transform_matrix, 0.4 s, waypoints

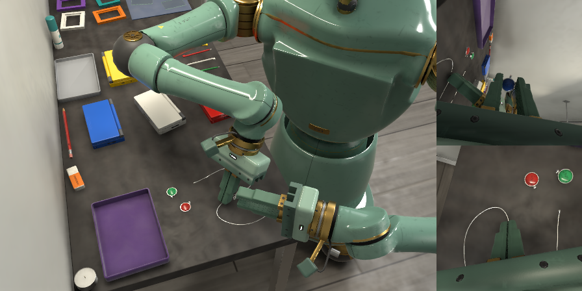R 565 -88 796, 39 -10 -92, -26 -97 0, 1. L 618 -24 897, 12 -99 -4, 10 -3 99, 21. Camera 1016 137 1515, -59 -31 -75, -46 89 -1
right matrix: 0.885 -0.258 0.388 0.565 -0.237 -0.966 -0.101 -0.088 0.400 -0.003 -0.916 0.796; gripper: 0.001
left matrix: 0.988 0.098 0.121 0.618 0.124 -0.030 -0.992 -0.024 -0.094 0.995 -0.041 0.897; gripper: 0.021

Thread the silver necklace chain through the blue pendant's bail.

right matrix: 0.882 -0.266 0.389 0.566 -0.251 -0.964 -0.092 -0.088 0.400 -0.016 -0.917 0.837; gripper: 0.005
left matrix: 0.988 0.098 0.121 0.618 0.124 -0.030 -0.992 -0.024 -0.093 0.995 -0.041 0.897; gripper: 0.017
